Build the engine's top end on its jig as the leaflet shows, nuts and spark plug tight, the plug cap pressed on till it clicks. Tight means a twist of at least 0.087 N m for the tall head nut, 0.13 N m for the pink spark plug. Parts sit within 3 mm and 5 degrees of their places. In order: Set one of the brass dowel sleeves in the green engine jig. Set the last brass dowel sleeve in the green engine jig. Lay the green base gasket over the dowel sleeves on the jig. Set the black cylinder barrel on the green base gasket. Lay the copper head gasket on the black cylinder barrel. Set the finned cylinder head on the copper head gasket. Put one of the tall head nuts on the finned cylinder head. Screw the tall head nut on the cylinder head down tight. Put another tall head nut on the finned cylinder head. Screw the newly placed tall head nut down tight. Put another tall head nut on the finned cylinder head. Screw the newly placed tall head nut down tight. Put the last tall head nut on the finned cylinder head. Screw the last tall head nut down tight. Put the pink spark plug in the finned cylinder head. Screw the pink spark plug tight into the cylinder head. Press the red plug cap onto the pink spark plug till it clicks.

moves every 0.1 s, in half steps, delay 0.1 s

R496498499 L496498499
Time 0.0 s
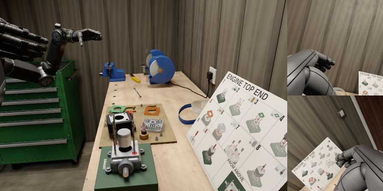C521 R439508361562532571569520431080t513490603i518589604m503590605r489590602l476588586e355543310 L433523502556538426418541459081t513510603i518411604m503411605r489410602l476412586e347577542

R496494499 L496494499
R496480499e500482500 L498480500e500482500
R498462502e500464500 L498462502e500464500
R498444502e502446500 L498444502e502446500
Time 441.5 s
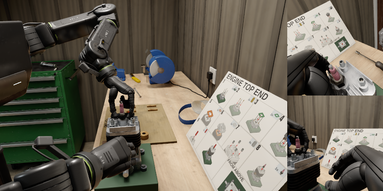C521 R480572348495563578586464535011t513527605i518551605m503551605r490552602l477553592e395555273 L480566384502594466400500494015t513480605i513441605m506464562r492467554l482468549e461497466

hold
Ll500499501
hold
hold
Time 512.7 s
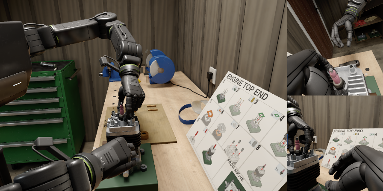C521 R480572348495563578586464535011t513527605i518551605m503551605r490552602l477553592e395555273 L480566384470594482454502589018t514482604i512439605m505463558r492466551l482466546e457507480

Lm500501504r500500502
Ll500500501
Lr500500502
Ll500500501
Lr500500502l500500501
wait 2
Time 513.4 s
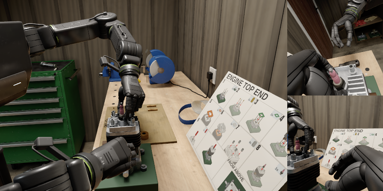C521 R480572348495563578586464535011t513527605i518551605m503551605r490552602l477553592e395555273 L480566384470594482454502589017t513481604i512440605m506464562r492466555l482467550e457507480

Lm500500501l500501501
hold
L500502502
hold
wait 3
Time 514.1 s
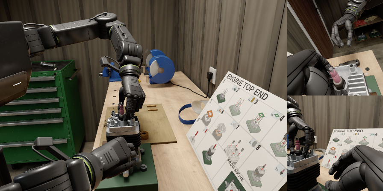C521 R480572348495563578586464535011t513527605i518551605m503551605r490552602l477553592e395555273 L480567384470594482454502589017t513481604i512440605m506464563r492466555l482467550e457508480

L498474502
L498448502
L498426502e491468504
L498422502
L498432502
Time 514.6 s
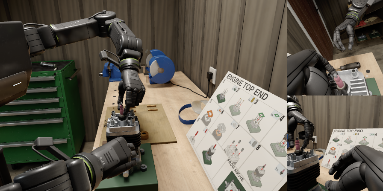C521 R480572348495563578586464535011t513527605i518551605m503551605r490552602l477553592e395555273 L481559384471594482454503589017t513481604i512440605m506464563r492466555l482467550e456504481

L498448502
L498470502
hold
hold
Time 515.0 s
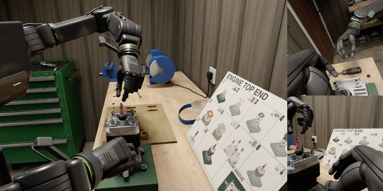C521 R480572347495563578586464535011t513527605i518551605m503551605r490552602l477553592e395555273 L480551384471594482454502589017t513481604i512440605m506464563r492466555l482467550e455501481

hold
hold
Lt499503501i500496501m499500503
Lt499512502i502487502m499497517
Lt499521501i504479501m498479536
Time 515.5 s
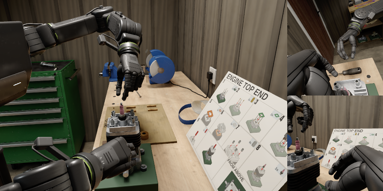C521 R480572348495563578586464535011t513527605i518551605m503551605r490552602l477553592e395555273 L480550384470594482454502589024t512486605i513434607m505464569r492466555l482467550e455501481

Lt500524498i504478498m499458537
Lt501517497i506485497m501452522
Lm502469506
Lt500504499m501484500
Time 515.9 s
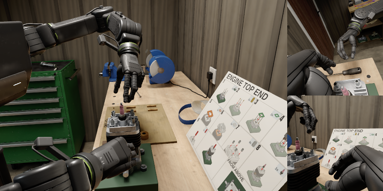C521 R480572348495563578586464535011t513527605i518551605m503551605r490552602l477553592e395555273 L481551384470594482454502589081t513509604i519414605m505416606r492466555l482467550e455501481

hold
Li500497499m500497500
hold
L502504513498498502500t500492501i500503500m500504499
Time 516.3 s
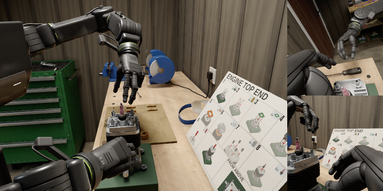C521 R480572348495563578586464535011t513527605i518551605m503551605r490552602l477553592e395555273 L481551384470594482454502589081t512511603i520412605m505410606r492466555l482467550e455501481

L511520547495492507500t500488502i500510501m500510500
L522540584491486515500t500487501i500511500m500512500
L531554612488482518500t500488500i500508499m500513500e454558574
L534558623488482520500t500490500i500508499m500512500e449554571
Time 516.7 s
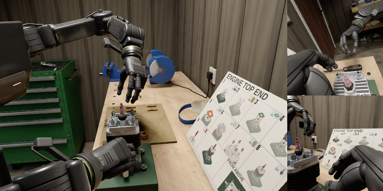C521 R480572347495562578586464535011t513527605i518551605m503551605r490552602l477553592e395555273 L483556394466591476449503586059t513496605i520424605m505423605r492466555l482467550e450508489

L534558625488482520500t500490500i500511500m500512500
L532558623487480522500t500491499i500505500m500504499l501500499
L527560622488480520500t500501500m500501500l501500500
L520560622488480520500t500499500i500503500m500502500
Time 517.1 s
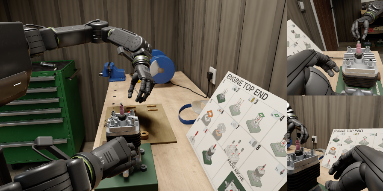C521 R480572348495563578586464535011t513527605i518551605m503551605r490552602l477553592e395555273 L489565414459584465439503579042t513486604i520432605m505432605r492466555l482467550e441517500

L512562625486482520500t501485497i499510499m500509499r500500499l500500499
L501562627486482520500t500500499i500501500m501500500r499500500l500500499
L491562625484480519500t500503500i500499500m500499500l500500501e453522531
L481562623484480519500m500498501r500500501l500500501
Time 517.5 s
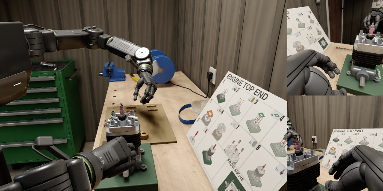C521 R480572348495563578586464535011t513527605i518551605m503551605r490552602l477553592e395555273 L490575435454575453431502572036t513484604i519436605m505435605r491466555l482467550e432523506

L476562622484480517500t500502501
L472562621484480517500
L471560616482482517500
L472556611484482517500
